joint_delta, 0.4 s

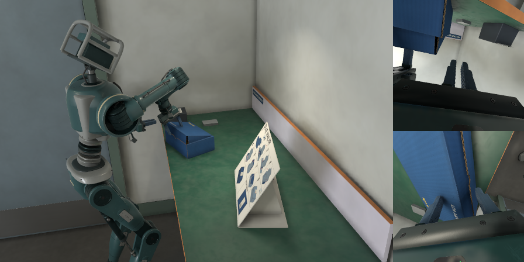R joints 110 0 -124 99 85 -57 11, 446 35 118, 33 -1 -94, -94 2 -33, 71. L joints 47 56 -110 133 -55 -88 108, 391 189 127, 100 -4 -6, 4 100 1, 12. Torso joints 409. Base. Camera -436 -1577 944, 49 77 -42, 83 -56 -6

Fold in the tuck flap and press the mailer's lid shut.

R471511518463566487424510 L500500500500501501500500 B500500500
